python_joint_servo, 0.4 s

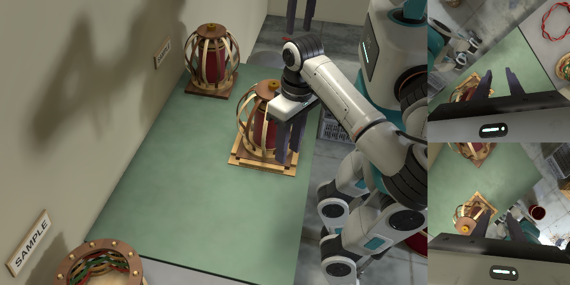R joints 150 42 -116 118 -44 89 126, 316 -170 344, 0 0 -100, -88 -48 0, 46. L joints 125 70 -100 122 -67 103 16, 339 300 277, 0 0 -100, 62 78 0, 40. Torso joints 365. Base. Camera 412 1019 958, 10 -73 -68, -99 -13 -1
right.servo_j([2.625, 0.735, -2.017, 2.060, -0.771, 1.546, 2.207])
right.gripper.move(0.046)
left.servo_j([2.187, 1.216, -1.741, 2.136, -1.167, 1.801, 0.281])
left.gripper.move(0.040)
torso.move(0.365)
base.move(0.000, 0.000, 0.000)

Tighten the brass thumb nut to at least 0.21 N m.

finish()
